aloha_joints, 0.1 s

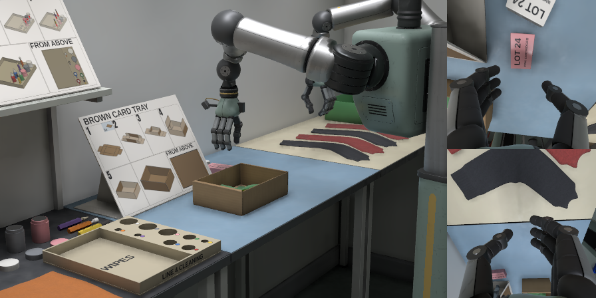R joints 120 35 -121 100 -73 21 -42, 550 -223 165, 1 0 -100, -98 -22 -1, 30, tips 0 -24 145, 23 23 147, 0 23 146, -23 23 147. L joints 109 23 -118 85 -71 20 -102, 595 159 108, -1 0 -100, 31 -95 0, 73, tips 0 46 145, 23 -44 147, 0 -45 147, -23 -44 147. Torso joints 684. Base. Camera -1010 1658 646, 71 -65 -25, -68 -74 -1
[1.904, 0.403, -2.068, 1.476, -1.244, 0.344, -1.775, 0.58, 0.000, 0.046, 0.145, 0.023, -0.044, 0.147, 0.000, -0.045, 0.147, -0.023, -0.044, 0.147, 2.102, 0.618, -2.120, 1.742, -1.271, 0.375, -0.727, 0.24, 0.000, -0.024, 0.145, 0.023, 0.023, 0.147, 0.000, 0.023, 0.146, -0.023, 0.023, 0.147, 0.684, 0.000, 0.000, 0.000]

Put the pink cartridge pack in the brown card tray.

[1.894, 0.375, -2.072, 1.424, -1.240, 0.352, -1.785, 0.59, 0.000, 0.047, 0.145, 0.023, -0.045, 0.147, 0.000, -0.046, 0.147, -0.023, -0.045, 0.147, 2.102, 0.619, -2.119, 1.744, -1.271, 0.375, -0.725, 0.24, 0.000, -0.024, 0.145, 0.023, 0.023, 0.146, 0.000, 0.022, 0.146, -0.023, 0.022, 0.147, 0.684, 0.000, 0.000, 0.000]
